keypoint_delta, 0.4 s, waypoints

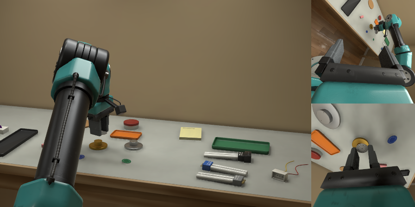R -171 510 1447, 1 99 10, -51 10 -85, 26. L -494 250 1101, 27 58 77, 81 -57 15, 94. Camera 581, 0 28 96, 100 -1 0

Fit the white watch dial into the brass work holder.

R486505537507505469492498495 L500500500500500500500501501
